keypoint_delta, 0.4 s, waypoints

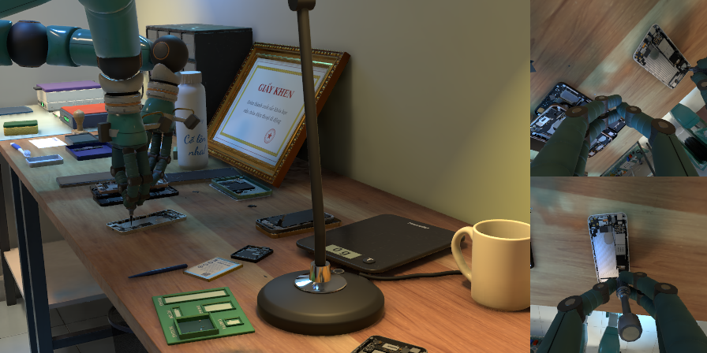R -236 333 1194, 0 100 0, 59 0 -80, 4, tips 0 -10 145, 12 9 146, -12 13 145. L -231 335 1341, -20 95 -23, -33 -29 -90, 0, tips 0 6 145, 12 -4 146, -12 -3 146. Base. Camera 391, -1 25 97, 100 2 0

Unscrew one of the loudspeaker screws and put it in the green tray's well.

R500504500503499497497499504t500516492i500495498m500482492 L500500500t500498499i500502499m500502500 B500500500
